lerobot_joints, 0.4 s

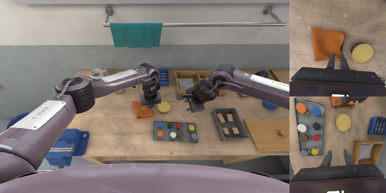R joints 70 58 -89 109 -65 -25 37, 471 -229 141, 25 4 -97, 96 13 26, 38. L joints 66 0 -91 53 -73 -20 150, 506 -31 56, 3 0 -100, 17 -99 0, 16. Torso joints 920. Base. Head 0 56. Camera 128 -3 738, 55 0 -83, 0 -100 0
{"right_j1.pos": 69.6, "right_j2.pos": 58.1, "right_j3.pos": -89.2, "right_j4.pos": 109.4, "right_j5.pos": -65.4, "right_j6.pos": -25.1, "right_j7.pos": 37.3, "right_grip.pos": 34, "left_j1.pos": 65.8, "left_j2.pos": -0.2, "left_j3.pos": -91.0, "left_j4.pos": 53.3, "left_j5.pos": -73.0, "left_j6.pos": -20.5, "left_j7.pos": 150.3, "left_grip.pos": 14, "t1.pos": 919.9, "forward.pos": 0.0, "left.pos": 0.0, "turn_left.pos": 0.0, "pan.pos": 0.0, "tilt.pos": 56.0}

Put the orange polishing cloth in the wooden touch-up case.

{"right_j1.pos": 69.6, "right_j2.pos": 58.2, "right_j3.pos": -89.2, "right_j4.pos": 109.4, "right_j5.pos": -65.3, "right_j6.pos": -25.1, "right_j7.pos": 37.2, "right_grip.pos": 34, "left_j1.pos": 65.1, "left_j2.pos": 8.3, "left_j3.pos": -89.9, "left_j4.pos": 62.2, "left_j5.pos": -73.5, "left_j6.pos": -21.6, "left_j7.pos": 150.2, "left_grip.pos": 14, "t1.pos": 919.8, "forward.pos": 0.0, "left.pos": 0.0, "turn_left.pos": 0.0, "pan.pos": 0.0, "tilt.pos": 56.0}
